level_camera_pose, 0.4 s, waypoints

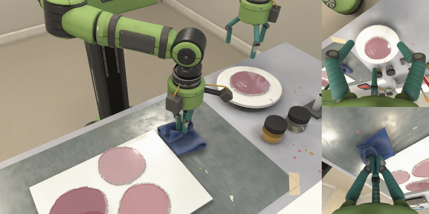R 54 547 523, -1 100 0, 46 1 -89, 7. L 253 469 771, 0 100 0, 84 0 54, 102. Camera 1451, 0 68 74, 100 0 0
R513637381499600500546501411007 L563617443500600500584500554102

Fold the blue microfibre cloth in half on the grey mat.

R514637380499600500547500412006
